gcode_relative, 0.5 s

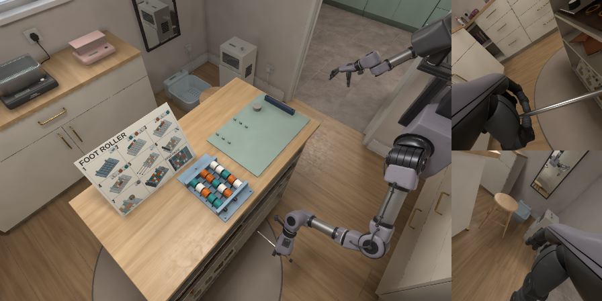R 487 -387 848, 0 0 -100, 100 0 0, 96, tips 15 -12 123, 26 105 124, 5 106 125, -16 106 122, -40 102 103. L 230 616 536, 1 0 -100, 26 -97 1, 0, tips 15 -36 108, 21 -54 109, 5 -45 64, -12 -42 57, -28 -39 52. Base. Camera 228 1024 1837, 38 -44 -81, -76 -65 0

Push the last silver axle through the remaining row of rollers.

T1 G91 G1 X0.3 Y-0.2 Z4.3
T2 G91 G1 X0.3 Y-0.3 Z4.9
